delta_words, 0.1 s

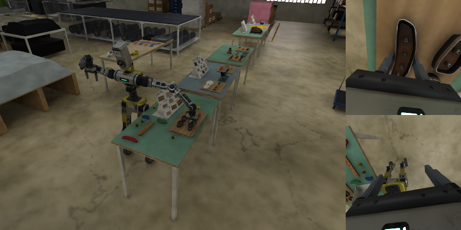R -790 862 1977, 0 100 0, -90 0 44, 110. L 204 1276 1787, 0 100 -1, -89 0 45, 52. Base. Camera 1313, 1 54 84, 100 -1 0

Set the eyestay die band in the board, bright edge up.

R down 2 cw 1 L right 0 tipaway 0 open 9 B500500500
